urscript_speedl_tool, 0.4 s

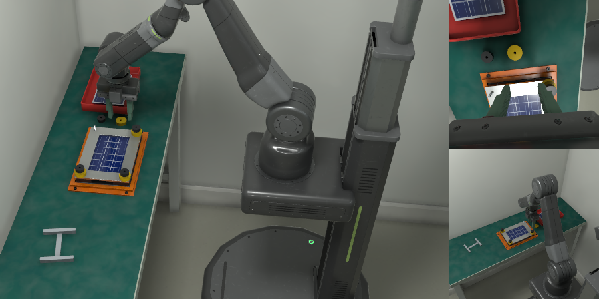R -248 1295 1547, 0 100 0, 99 0 -11, 46. Base. Camera 1376, 3 68 74, 100 -4 0

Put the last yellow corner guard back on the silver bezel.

speedl(in_tool([0.125, -0.029, 0.065, 0.01, -0.01, -0.40]), a=5)
rq_move(149)
set_base([0.000, 0.000, 0.000])
